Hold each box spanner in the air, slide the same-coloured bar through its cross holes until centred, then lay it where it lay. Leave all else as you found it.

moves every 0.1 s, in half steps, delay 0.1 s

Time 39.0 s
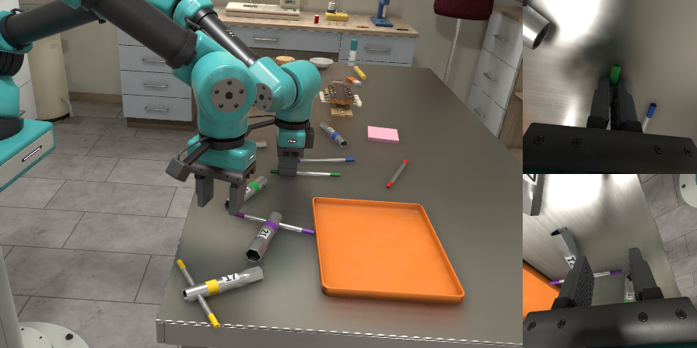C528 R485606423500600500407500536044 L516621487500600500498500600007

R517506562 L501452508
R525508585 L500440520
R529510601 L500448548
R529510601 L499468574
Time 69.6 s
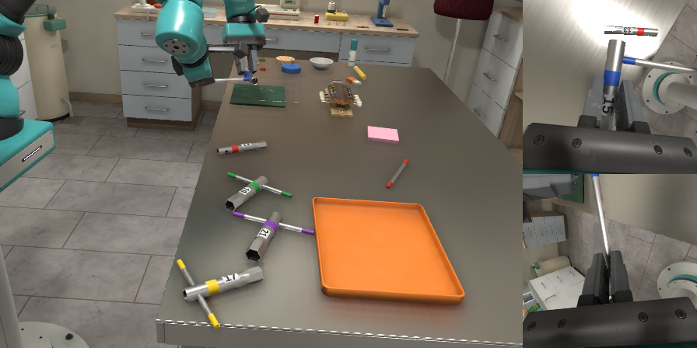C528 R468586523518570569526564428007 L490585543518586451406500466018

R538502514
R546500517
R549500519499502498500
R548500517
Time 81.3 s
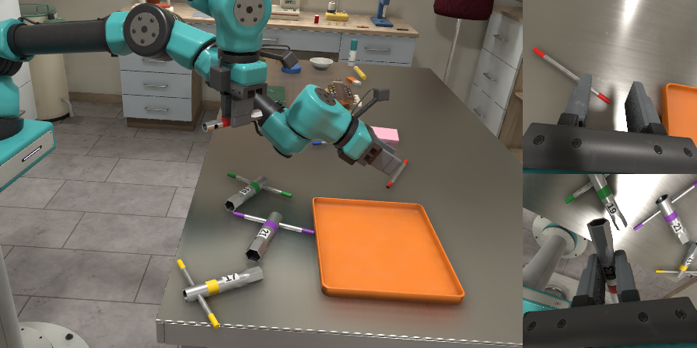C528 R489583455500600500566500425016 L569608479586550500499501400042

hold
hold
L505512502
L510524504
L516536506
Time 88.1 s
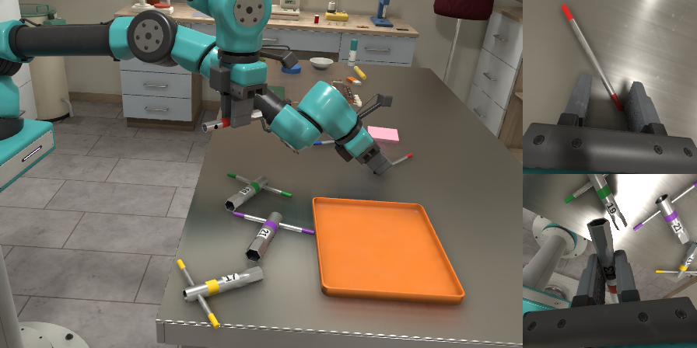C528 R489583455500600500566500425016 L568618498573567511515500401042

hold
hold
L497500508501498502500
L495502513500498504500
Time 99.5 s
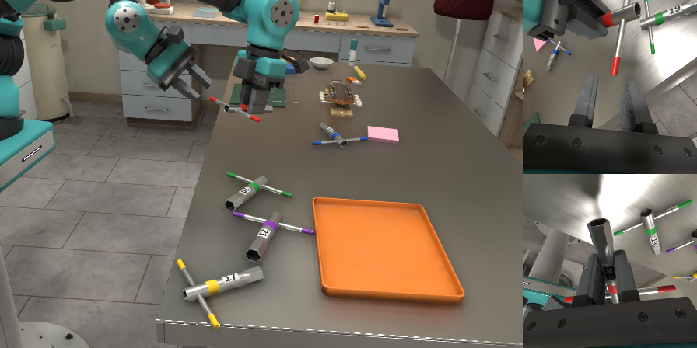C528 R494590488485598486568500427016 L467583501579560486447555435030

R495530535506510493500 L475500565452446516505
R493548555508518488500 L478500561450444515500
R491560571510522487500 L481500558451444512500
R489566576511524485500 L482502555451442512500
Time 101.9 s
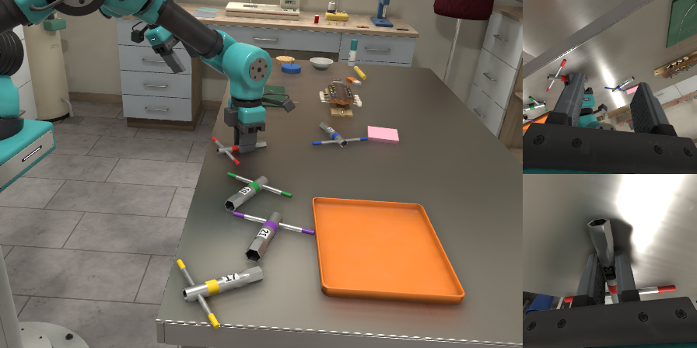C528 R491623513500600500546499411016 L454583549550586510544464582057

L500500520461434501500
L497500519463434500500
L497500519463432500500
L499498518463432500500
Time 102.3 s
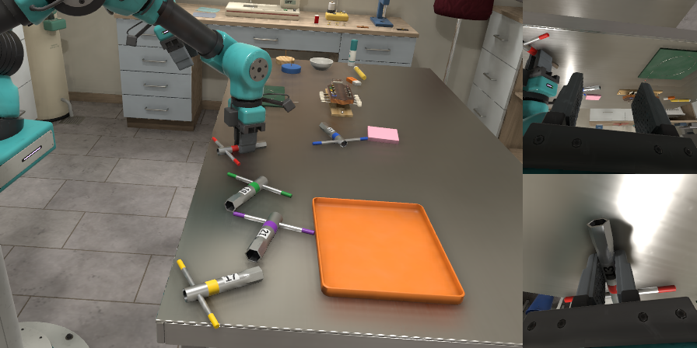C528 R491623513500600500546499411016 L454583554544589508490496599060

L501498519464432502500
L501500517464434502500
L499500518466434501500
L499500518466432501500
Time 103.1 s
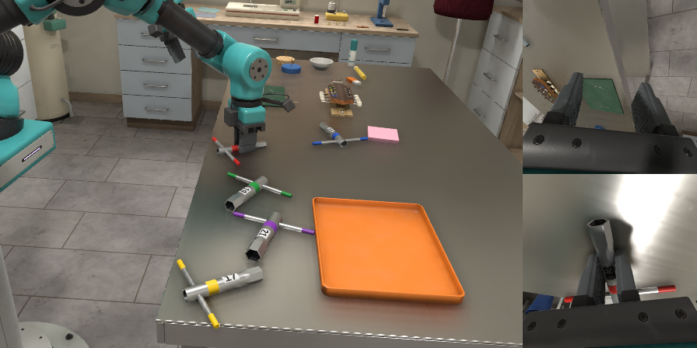C528 R491623513500600500546500411016 L454583561538592501415535539060

L502498516467434503500
L502500514467434505500
L501500513472442505500
L500498511479456502500
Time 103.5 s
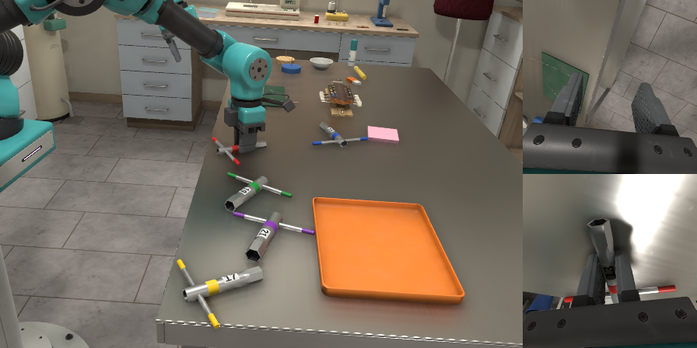C528 R491623513500600500546500411016 L454583564536593495408535482060

L500500506487474501500
hold
L500500500
hold
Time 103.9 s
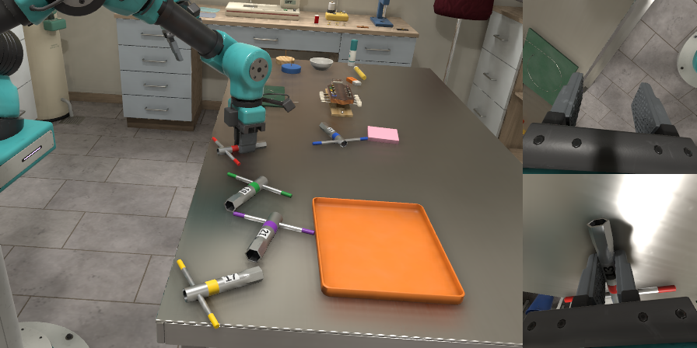C528 R491623513500600500546499411016 L454583566536593493414530459060

hold
R500500500500500500510
hold
hold
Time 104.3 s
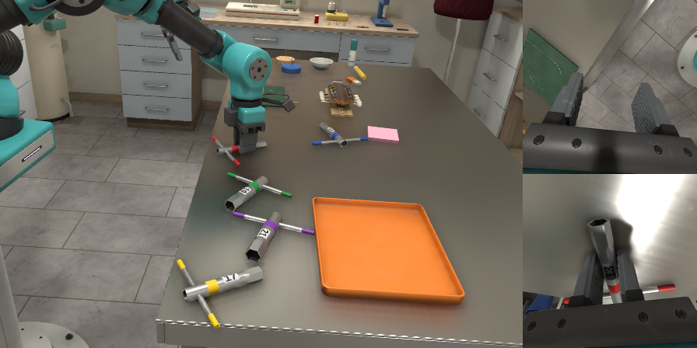C528 R491623513500600500546499411025 L454582566536593493414531459060

hold
R500494500
R500482500
R499462498502500499509
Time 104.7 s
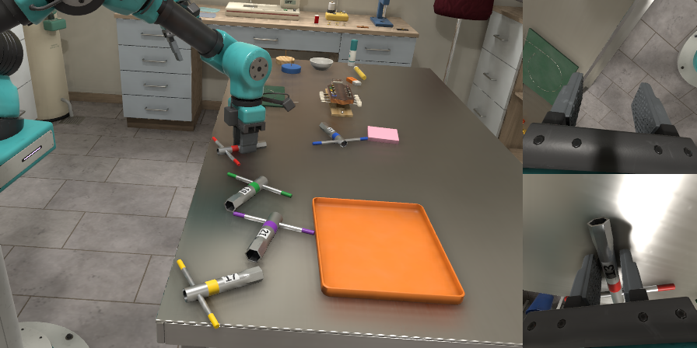C528 R491622513500600500546500411026 L454582566536593493414531459060

R496440495
R489428485501500493521
R479426470504500483500
R467428453507498475517
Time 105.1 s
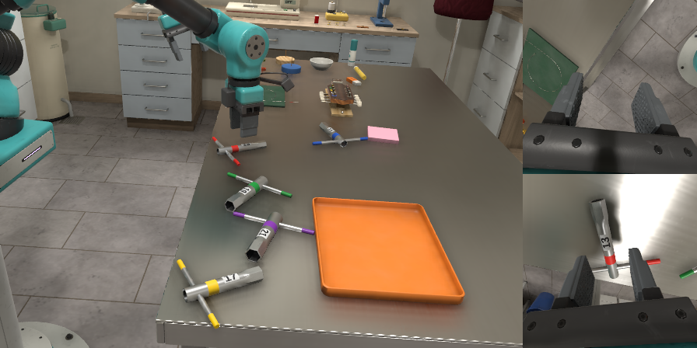C528 R489609510505600501546499411048 L454582566536593493414530459060

R461430443507498469500
R457432438508498466500
R457434438508498468500
R462444446508498473500
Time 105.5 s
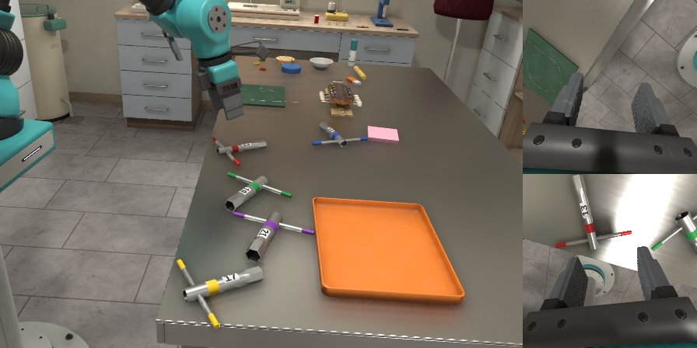C528 R481594498527596507547493412061 L454582566536593493414530459060

R473458461507500480500
R482476477504500488500
R492490490
hold
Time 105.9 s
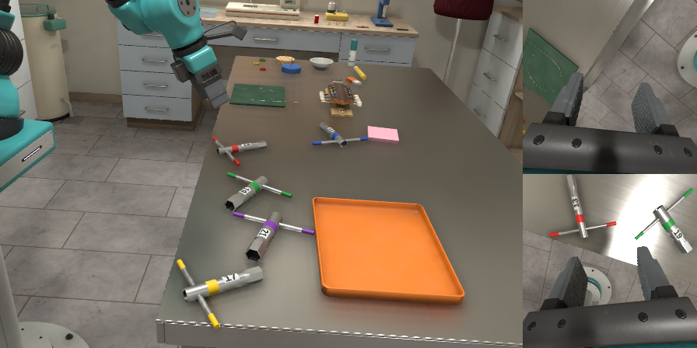C528 R475586490540591511546490412061 L454582566536593493414531459060

hold
hold
hold
hold
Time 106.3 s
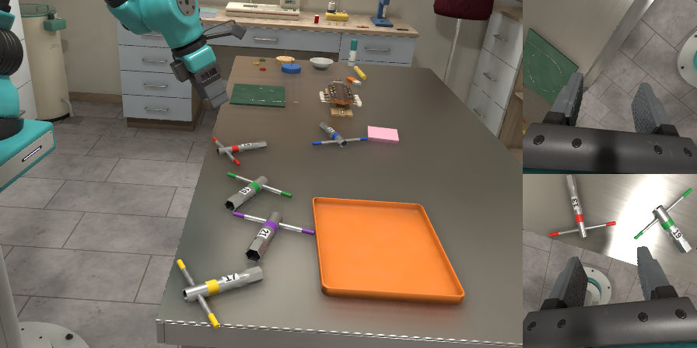C528 R475586490540591511546490412061 L454582566536593493414531459060

hold
hold
hold
hold
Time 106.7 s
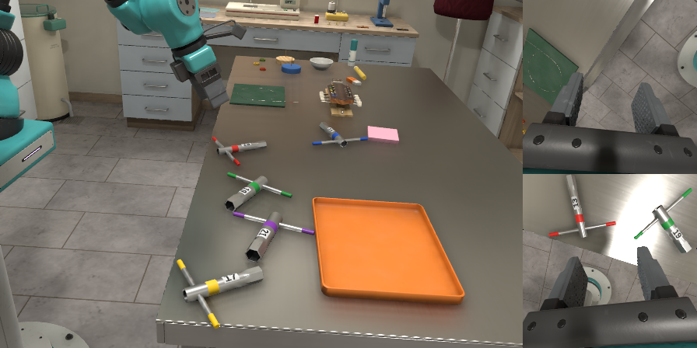C528 R475586490540591511546490412061 L454582566536593493414531459060

done
